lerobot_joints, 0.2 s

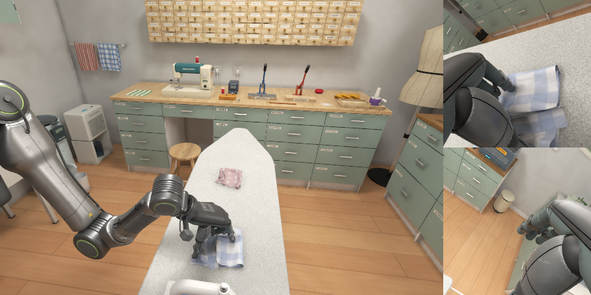R joints 121 7 35 13 -115 27, 708 44 1567, 0 0 -100, 100 0 0, 114, tips 18 -13 147, 25 124 148, 5 125 149, -15 125 145, -33 123 122. L joints 22 -1 116 -23 -106 29, 611 266 898, -1 -1 -100, -82 -57 1, 70, tips 18 3 150, 18 -117 150, 8 -52 85, -12 -48 76, -25 -47 68. Torso joints 772. Camera 686 -169 1469, -11 87 -48, 99 14 1
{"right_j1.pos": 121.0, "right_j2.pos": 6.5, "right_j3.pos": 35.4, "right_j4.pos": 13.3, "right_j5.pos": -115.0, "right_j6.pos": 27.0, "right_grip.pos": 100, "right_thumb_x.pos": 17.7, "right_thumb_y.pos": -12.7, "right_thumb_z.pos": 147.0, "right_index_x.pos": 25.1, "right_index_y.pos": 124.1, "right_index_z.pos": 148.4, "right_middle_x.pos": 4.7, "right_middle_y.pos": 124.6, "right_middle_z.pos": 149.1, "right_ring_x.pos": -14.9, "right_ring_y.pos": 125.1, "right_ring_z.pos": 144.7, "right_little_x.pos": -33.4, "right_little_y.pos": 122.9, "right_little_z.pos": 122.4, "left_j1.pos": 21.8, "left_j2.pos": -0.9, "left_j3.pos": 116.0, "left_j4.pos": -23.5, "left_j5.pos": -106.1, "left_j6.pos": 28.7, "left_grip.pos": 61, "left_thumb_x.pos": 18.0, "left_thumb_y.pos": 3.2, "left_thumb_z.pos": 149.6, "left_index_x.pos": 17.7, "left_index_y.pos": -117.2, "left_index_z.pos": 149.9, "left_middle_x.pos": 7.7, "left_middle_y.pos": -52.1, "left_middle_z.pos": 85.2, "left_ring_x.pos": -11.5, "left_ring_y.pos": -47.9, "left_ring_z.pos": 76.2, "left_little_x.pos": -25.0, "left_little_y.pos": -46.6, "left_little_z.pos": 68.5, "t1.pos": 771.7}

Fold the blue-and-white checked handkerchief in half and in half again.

{"right_j1.pos": 121.1, "right_j2.pos": 6.5, "right_j3.pos": 35.2, "right_j4.pos": 13.3, "right_j5.pos": -114.9, "right_j6.pos": 27.0, "right_grip.pos": 100, "right_thumb_x.pos": 17.7, "right_thumb_y.pos": -12.6, "right_thumb_z.pos": 147.0, "right_index_x.pos": 25.1, "right_index_y.pos": 124.1, "right_index_z.pos": 148.4, "right_middle_x.pos": 4.7, "right_middle_y.pos": 124.6, "right_middle_z.pos": 149.1, "right_ring_x.pos": -14.9, "right_ring_y.pos": 125.1, "right_ring_z.pos": 144.7, "right_little_x.pos": -33.4, "right_little_y.pos": 122.9, "right_little_z.pos": 122.4, "left_j1.pos": 21.8, "left_j2.pos": -0.7, "left_j3.pos": 115.6, "left_j4.pos": -23.0, "left_j5.pos": -106.5, "left_j6.pos": 29.0, "left_grip.pos": 60, "left_thumb_x.pos": 18.0, "left_thumb_y.pos": 4.2, "left_thumb_z.pos": 149.6, "left_index_x.pos": 17.7, "left_index_y.pos": -115.2, "left_index_z.pos": 150.9, "left_middle_x.pos": 7.7, "left_middle_y.pos": -52.1, "left_middle_z.pos": 81.2, "left_ring_x.pos": -11.6, "left_ring_y.pos": -47.9, "left_ring_z.pos": 73.7, "left_little_x.pos": -24.0, "left_little_y.pos": -46.6, "left_little_z.pos": 65.5, "t1.pos": 771.5}
